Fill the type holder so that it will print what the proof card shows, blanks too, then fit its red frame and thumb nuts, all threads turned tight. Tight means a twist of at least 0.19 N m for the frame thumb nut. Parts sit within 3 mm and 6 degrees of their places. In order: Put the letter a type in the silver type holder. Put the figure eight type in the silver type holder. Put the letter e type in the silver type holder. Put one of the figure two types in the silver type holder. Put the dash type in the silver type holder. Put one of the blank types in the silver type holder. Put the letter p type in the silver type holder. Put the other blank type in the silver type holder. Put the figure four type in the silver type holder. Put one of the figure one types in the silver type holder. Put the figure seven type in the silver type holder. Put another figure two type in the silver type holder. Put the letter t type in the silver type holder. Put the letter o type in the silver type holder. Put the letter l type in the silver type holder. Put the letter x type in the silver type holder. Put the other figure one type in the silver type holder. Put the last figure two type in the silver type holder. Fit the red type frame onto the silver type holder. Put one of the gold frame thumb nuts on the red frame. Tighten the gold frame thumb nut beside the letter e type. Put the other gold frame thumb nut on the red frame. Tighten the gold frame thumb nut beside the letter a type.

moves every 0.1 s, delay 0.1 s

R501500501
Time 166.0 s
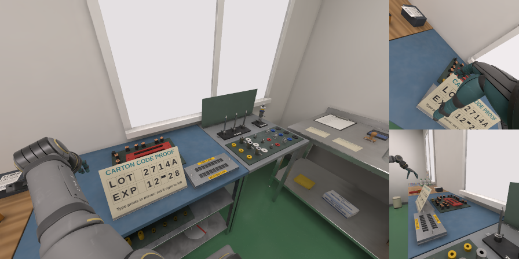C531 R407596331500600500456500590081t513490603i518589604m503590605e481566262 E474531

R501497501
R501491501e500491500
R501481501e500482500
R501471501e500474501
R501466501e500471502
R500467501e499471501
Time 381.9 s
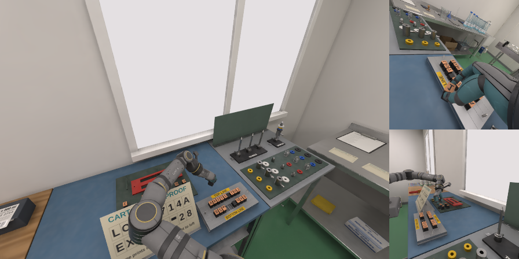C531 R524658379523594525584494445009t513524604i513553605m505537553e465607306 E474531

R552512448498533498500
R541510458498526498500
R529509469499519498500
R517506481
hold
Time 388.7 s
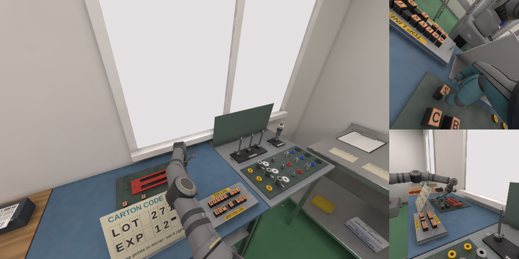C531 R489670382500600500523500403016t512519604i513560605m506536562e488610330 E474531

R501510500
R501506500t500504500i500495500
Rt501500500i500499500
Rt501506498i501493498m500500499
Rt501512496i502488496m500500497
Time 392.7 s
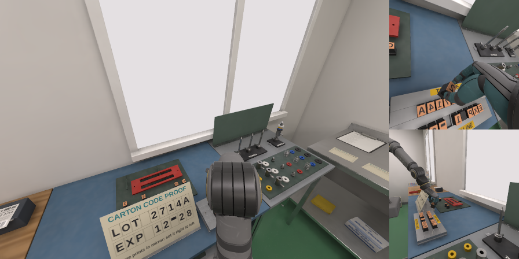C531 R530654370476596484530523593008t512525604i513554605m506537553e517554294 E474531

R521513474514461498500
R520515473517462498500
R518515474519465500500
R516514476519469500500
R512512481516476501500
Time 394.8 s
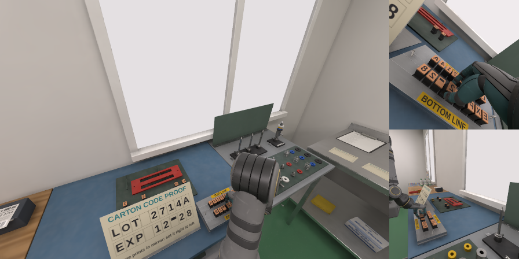C531 R541671354484599502458491590008t512525604i513554605m506537553e531560305 E474531

R500501505491500497500
R501501505
R502501504497499497500
R499502502502499494500
R496504499504500491500
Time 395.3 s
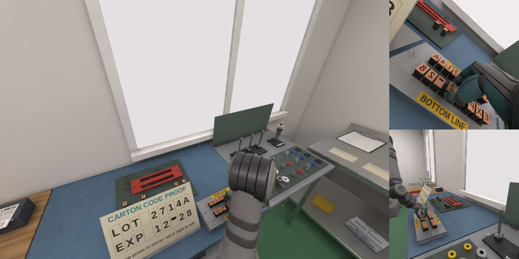C531 R542671355487599493458501591008t512525604i513554605m506537553e530560306 E474531

R495505498505500490500
R495506497504500491500
R497505499
hold
hold
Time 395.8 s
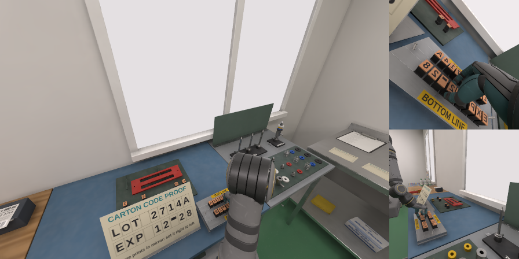C531 R541673355498600498457501590008t512525604i513554605m506537553e528559304 E474531

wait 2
R500500500t501511497i502489497m500501499
R500499500t500504499i500496499m500500499
Rt500499500i500501500m500499500
R500497500t500499500i500501500m500499501
R500488500t500498500i500502500
R498478501t500498500i500502500
R491472506t500497500i500503500
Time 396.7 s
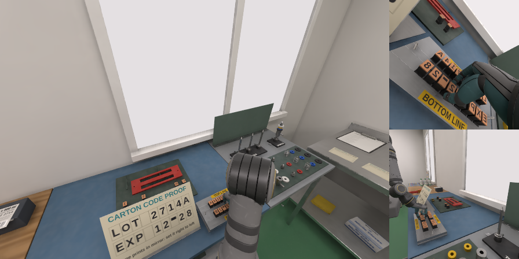C531 R540673355499600498457501590011t512523604i513556605m506537554e528558303 E474531

R480471513499499500500t500497500i500502500m500500501
R464475522498498500500m500500504
R450479531497497500500i500501500m500500505
R438480537496497500500m500500505
R431479542496497501500t501499500m500500505
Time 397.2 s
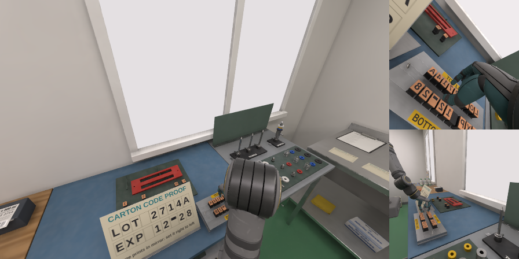C531 R532663360499600496456503590015t512520604i512559605m506537557e524555295 E474531

R427477545496497501500
R425477546497497501500
R423480546498498500500
R422485545
R420494542500500499500m499500501e461518525
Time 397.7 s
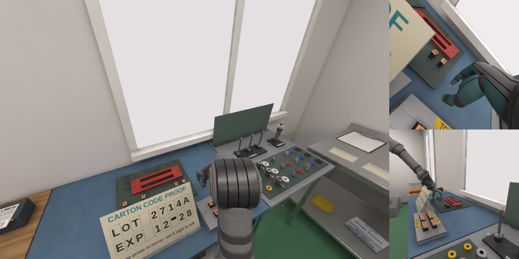C531 R505655376499600491452507587017t513519604i513560605m506536562e517556299 E474531

R419504539501501499500
R418513534502502498500
R417520531503503498500
R417525527505504497500
R418528524506505498500
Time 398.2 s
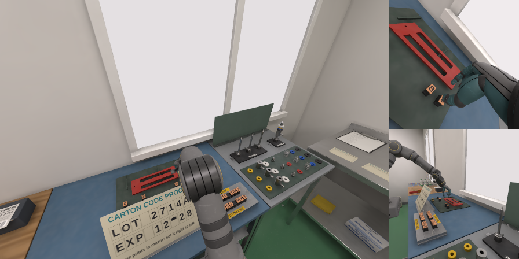C531 R475656391502600492453508588017t513519604i513560605m505536562e500565308 E474531

R422528521507505498500
R429526518507505499500
R444521514507503499500
R459516510506503500500
R477509506
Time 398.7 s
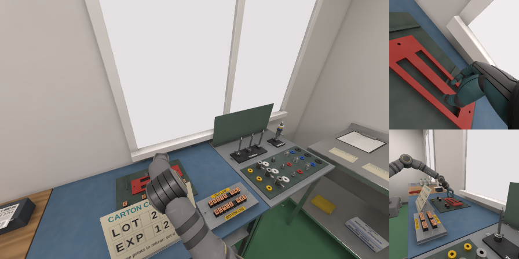C531 R446666400505600499458503591017t513519604i513560605m505536562e480582312 E474531

hold
hold
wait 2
R501500500
hold
Rt500498501i500503500m500500501
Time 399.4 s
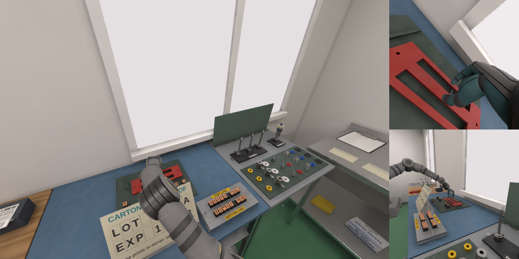C531 R440668401504600502459500591017t513519604i513560605m505536562e476587311 E474531

Rt500487502i500516500m500502508
Rt499469498i501532495m499523530
Rt499460491i502539489m498556533
Rt499463486i505534487m499569520
Rt500475485i503522488m500553502
Ri503512493m500527494
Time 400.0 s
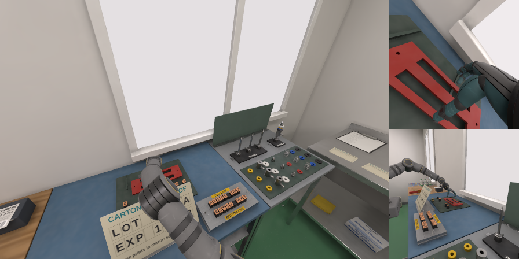C531 R440668401504600502459500591081t512482600i515598597m503581599e476587311 E474531

Rt501494494i502505496m500511495
Ri501502498m500506497
R502502502t501504503i501493505m500496503
R503507506500499500500i500494505m500496504
R504514508m500495504
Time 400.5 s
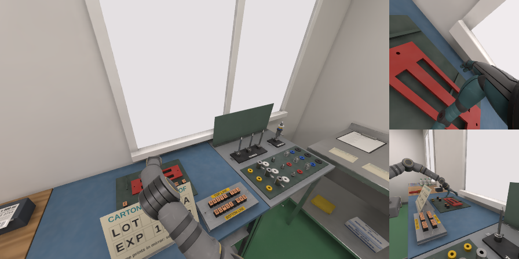C531 R440668401504600502459500591081t513469590i518609591m503609592e476587311 E474531

R503521506t500503503i500495504m500496504
R502525504m500496503
R501528501t500502502i500497502
R501524501t500503502i500498502m500497502
R501518500t500503502i500499501
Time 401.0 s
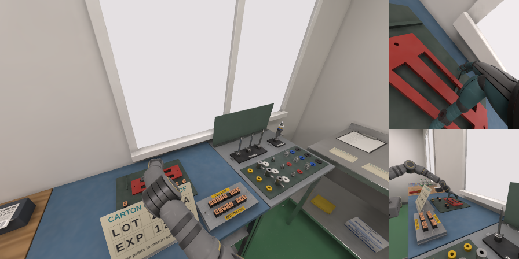C531 R441676403504600502459500591081t513475595i518601597m503602598e477591315 E474531

R501510500i500498501m500499500
Rt500504502i500496502m500498501
Rt500501501i500500499m501500500
Ri500501499m500501500
Rt500499499i500495503m500495503
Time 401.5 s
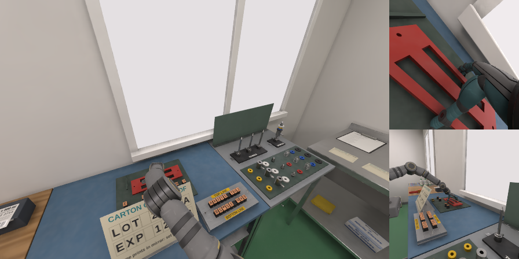C531 R441680403504600502459500591081t513479597i518598599m503599599e477594316 E474531

Ri500493504m500490506
Rt500502501i500495504m500498501
Rt500510504i500498500m500498499
Rt500517506i500494501m500496499
Rt500514505
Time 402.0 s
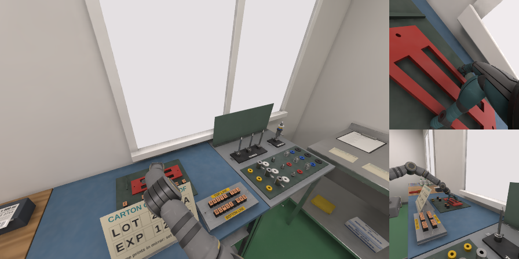C531 R441680403504600503459499591081t513480598i518595602m504596602e477594316 E474531

Ri500492502m500497501
Rt500510503i499490503m500497501
Rt500511503m500496501
Rt500512504i499488504
Rt500513504m500495502
Ri500486504
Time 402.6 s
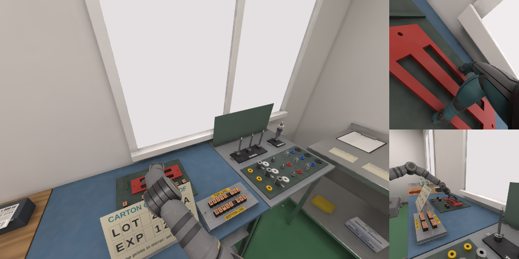C531 R441680403504600502459500591081t513485600i518594601m504594601e477594316 E474531

hold
R500499500
R500495500
R500488500499500501500
R501478501499500502500
R501469501498500503500
R502464501498500503500
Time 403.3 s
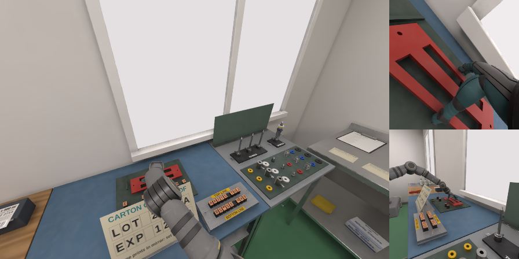C531 R441678403504600502459500591081t513484601i518593601m504593602e477592316 E474531

R501468500498500503500
R501478500i499486504
Re500496497
hold
hold
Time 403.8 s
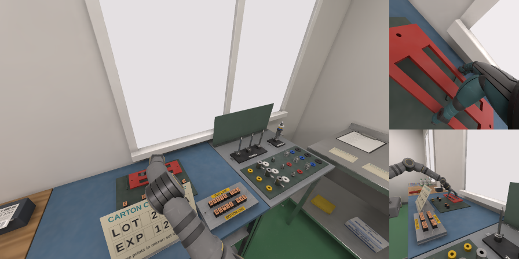C531 R441668403500600500459500591081t513485601i518593601m504593603e479587314 E474531

Rt500513503
R501499500
hold
R506496501t500512503i499485504
R515492502
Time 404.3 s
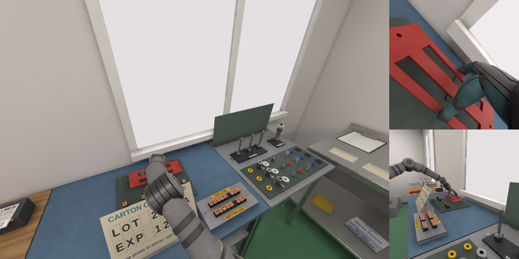C531 R441668403500600500459500591081t513485601i518593601m504593603e479587314 E474531

R530488503499500500500
R546486505
R560486506498501499500
R571487507498501499500
R577487507498501499500
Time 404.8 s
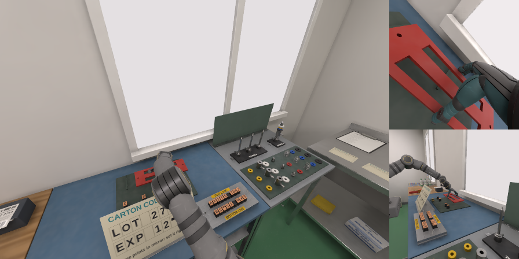C531 R452664404500600499459501591081t514485601i518593601m504593603e485581315 E474531

R580488506498501499500t499512503i500484504
R581488504e541481505
R581489502498501499500e539484503
R582489500e538485502
R582491497e538487501
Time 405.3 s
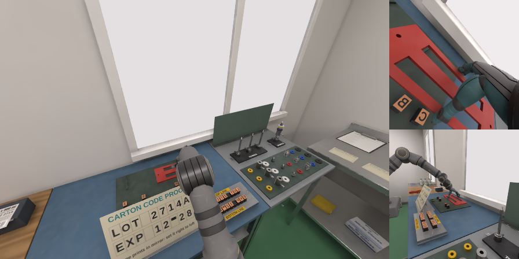C531 R482660406502600497460504592081t513485601i518592601m504593603e501572318 E474531

R581492493499500500500
R580494488499500500500
R578497481
R576500474498500499500
R570504464
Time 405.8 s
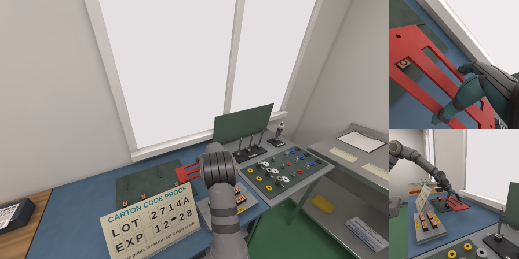C531 R513658403502600495460505592081t513485601i518592602m504593603e516568317 E474531

R563508454
R553512444499499499500
R542515435499498499500
R531517432499497498500
R521517432
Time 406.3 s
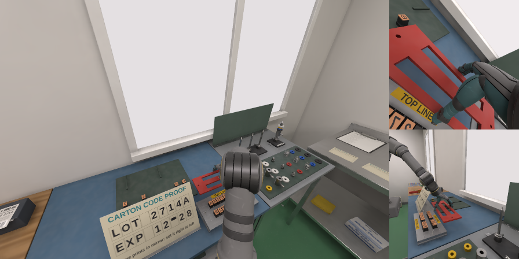C531 R536661386503600494460506591081t513485601i518592602m504593603e527562310 E474531

R512516441499497499500
R507513454499498499500
R503509470
R501505484
R500502493
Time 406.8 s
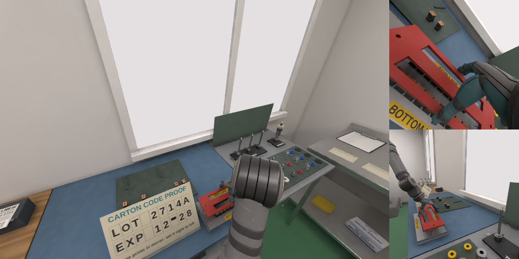C531 R542667364504600494457507590081t513484601i518592602m504593603e530558301 E474531

hold
hold
hold
R499506501
R499512501499500500500
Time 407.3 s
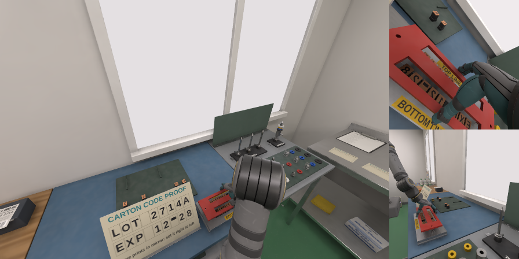C531 R542667362505600493457508590081t513484601i518592602m504593603e530558300 E474531

R499514501
R500511501
R500506502500499500500
R500503501
R499501501500500500500
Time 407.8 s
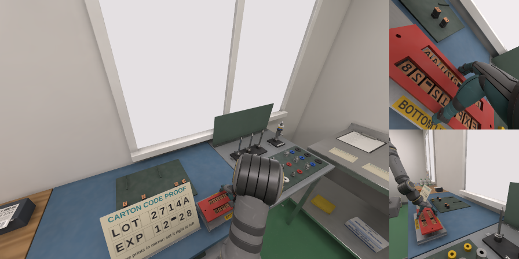C531 R542671363504600493457509590081t513484601i518592602m504593603e532559303 E474531

R499500500500501500500
R499500499
R500500499500500500500
R501500499
R502500500500499500500
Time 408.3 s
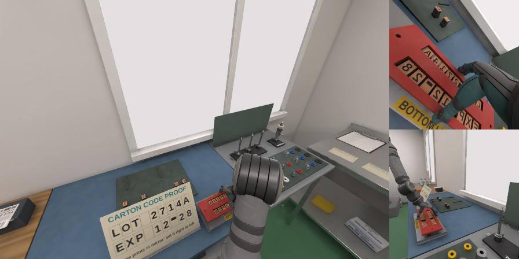C531 R542672363504600493457509590081t513484601i518592602m504593603e532559304 E474531

R501500501500500500500
R500500502500501500500
R499501502
R498500501500500500500
R498500500500499500500
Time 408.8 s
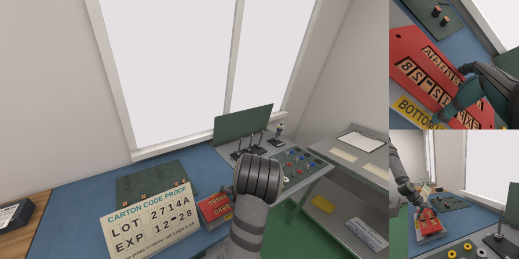C531 R542672363504600493457508590081t513484601i518592602m504593603e532560304 E474531

R499500499
R500500499
R502501499500501500500
R501501500
R500501501500500500500
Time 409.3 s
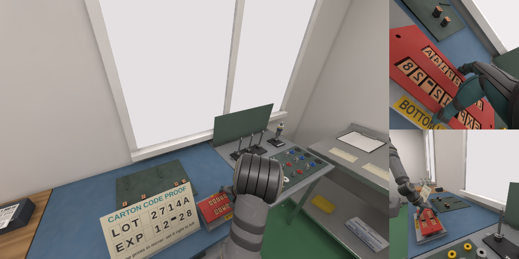C531 R542673363504600493456508590081t513485601i518592602m504593603e532560304 E474531

hold
hold
hold
hold
hold
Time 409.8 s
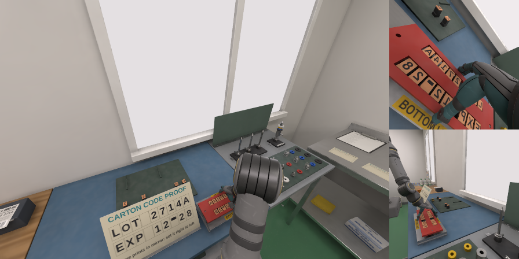C531 R542673363504600493456508590081t513484601i518592602m504593603e532560305 E474531

R500502500501500499500
R500505500501500498500
R500507500
R499507500501500499500
R500506500t501512503i498484504
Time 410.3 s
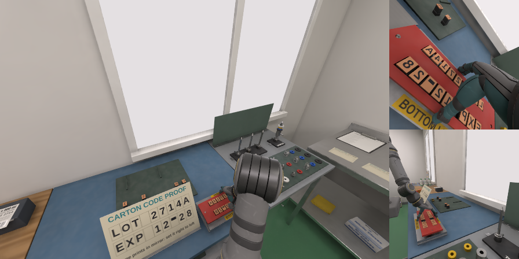C531 R542674363506600494456508590081t513484601i518592602m504593603e533560305 E474531

R500506500t501509502i499488503
R500505500t500503501i500496501m500499500
R500504500t499500500i501501500m500501500
Rt499498499i500501499m500502500
Rt499498499i500502499m500503500
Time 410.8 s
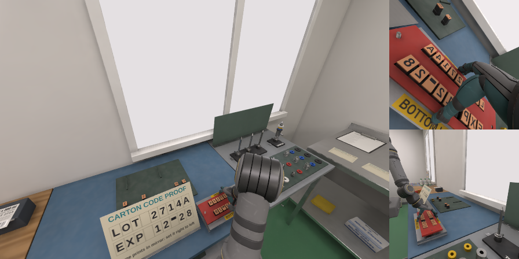C531 R542675363505600496456506590081t514484601i518594601m504593601e533561306 E474531

Rt499498498i500502498m500504499
Rt500497498i500503498m500505498
Ri500501499
Ri500499500m499504498
Ri500499501
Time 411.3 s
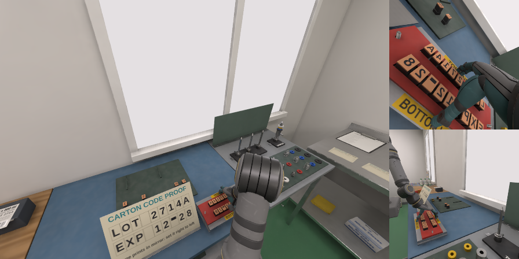C531 R542676363506600495457507590081t513480598i518597599m504596600e533561306 E474531

R499500500i500499501
R500497500m500501500
R500489500m500501501
R500480500m500499501
R500470500t500499499i500501499
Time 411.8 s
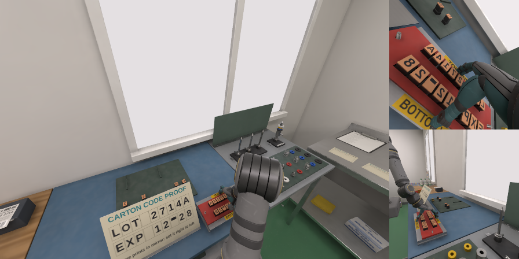C531 R542675363506600494456507590081t513480598i518595600m503599599e533561305 E474531

R498467501t500502501i500501500m500499501
R492472503499496500500t500509505i500495504m500494505
R483480507499490501500t500512506i499492505m500490506
R470487512498481501500i499489505m500489505
R457488517498472502500t500509503i500487503m500488502
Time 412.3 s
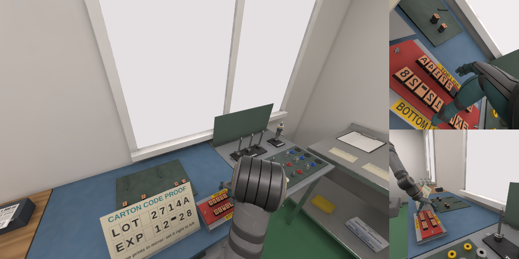C531 R540665363506600494454508588081t513485602i518593602m503594603e529557299 E474531

R446487521497466501500t500511501i500490501m500489500
R438485523497461501500t500509501i500490500m500488500
R434484522496460501500t500505500i500489500m500488500
R433484519496459501500t500504500i500488500m500488500
R433485515496459502500t500508500i500488500m500488500
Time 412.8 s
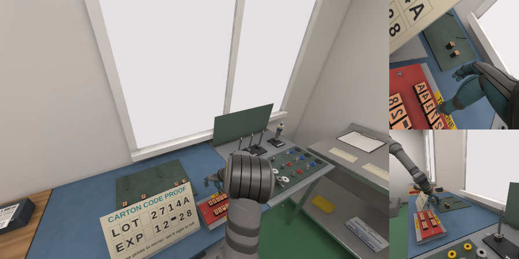C531 R521659371507600493421510561064t513499605i518576605m504576605e526558303 E474531

R433486510496458502500t500512500i500495500m500495500
R432489505495458502500t500512500i500496500m500495500
R431491500495458501500t500501500m500499500
R429495494495459501500t500506499i500493499m500495499e474520524
R427498489496459501500t500503500i500499500m500499500
